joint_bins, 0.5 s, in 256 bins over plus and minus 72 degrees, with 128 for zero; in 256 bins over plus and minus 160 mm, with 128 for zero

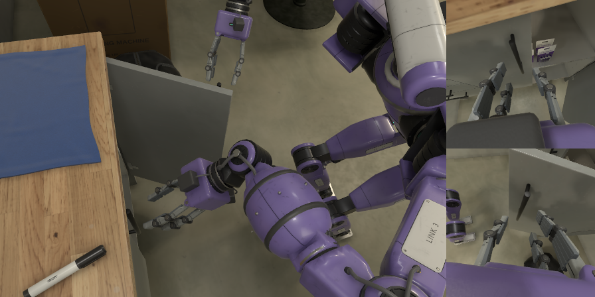R joints 132 130 -99 136 -59 46 -42, 479 -253 802, 31 56 -77, 88 -47 2, 56. L joints 132 71 -95 123 40 -72 96, 717 92 790, 76 0 -65, 0 -100 0, 56. Torso joints 185. Camera 697 357 1529, -19 -46 -87, -96 25 8

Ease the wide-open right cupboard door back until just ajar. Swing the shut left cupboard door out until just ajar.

127 129 127 130 127 125 131 112 128 128 128 127 128 128 128 111 128
